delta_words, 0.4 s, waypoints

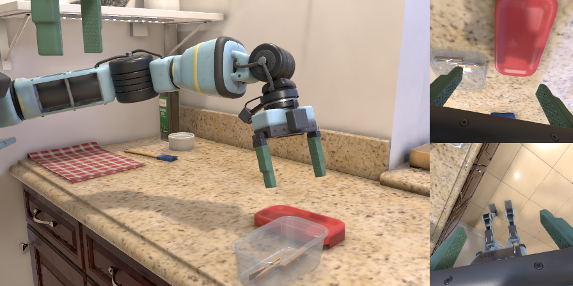R -149 -2 447, 0 100 0, -4 0 -100, 110. L 145 230 702, 19 93 -32, 84 1 54, 110. Camera 347, 0 23 97, 100 0 0

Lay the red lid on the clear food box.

R right 0 L right 13 up 1 away 22 tipnear 5 ccw 11 tipright 3
